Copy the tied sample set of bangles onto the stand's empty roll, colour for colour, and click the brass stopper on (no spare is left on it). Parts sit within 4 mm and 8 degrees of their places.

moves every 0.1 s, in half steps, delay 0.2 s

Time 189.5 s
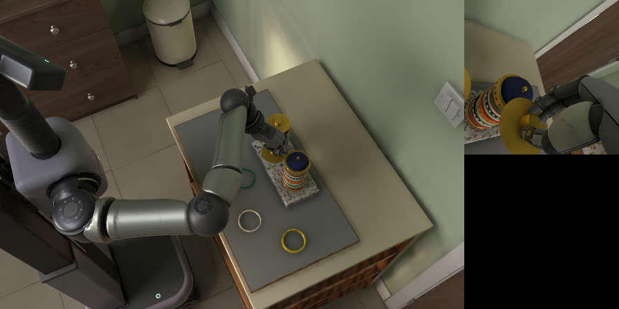C562 R520774394503600498591496458013t512526604i519552605m504552605r491536547e480727331

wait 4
R496498504
hold
hold
hold
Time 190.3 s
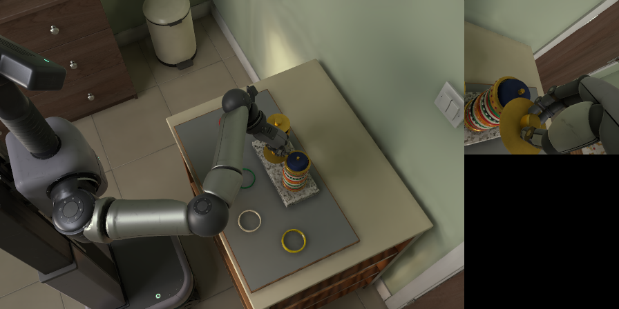C562 R520774394503600498591496458013t512526604i519552605m504552605r491536547e480727331

hold
R514496500498500498500
R534496498
R555496496
R565498495498500496500
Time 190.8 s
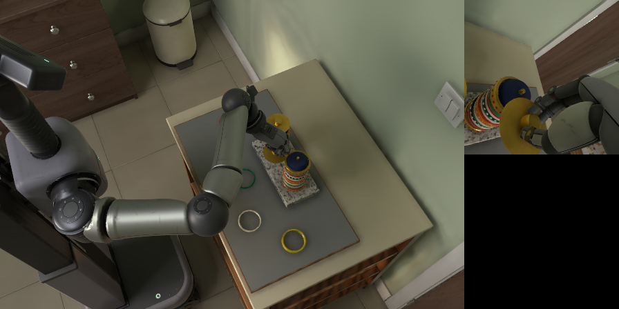C562 R521774394504600498591496458013t512526604i519552605m504552605r491536547e480727331

R563502495
R555506496498500496500
R534510498498500498500
R516514498
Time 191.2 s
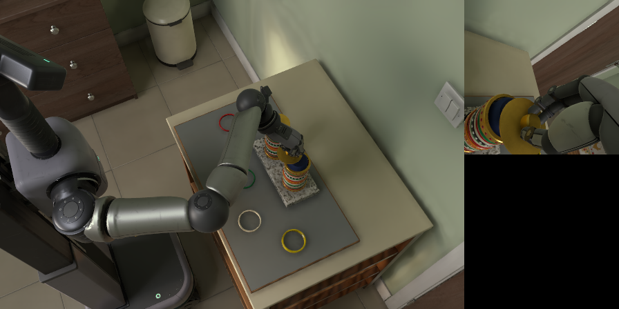C562 R531774393505600497591494458013t512526604i519552605m504552605r491536547e480727333

R502514500
R498512500
R496508502
hold
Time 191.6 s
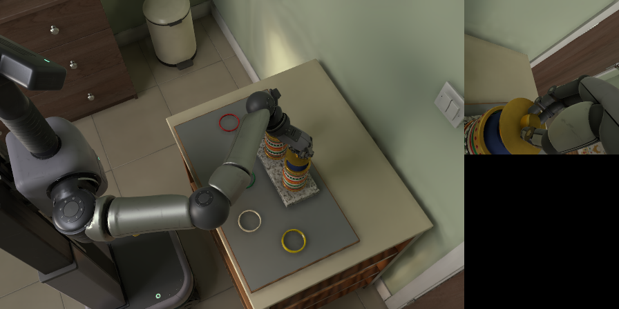C562 R536776393506600496591493458013t512526604i519552605m504552605r491536547e480728335

hold
hold
hold
R498500500
R498504500
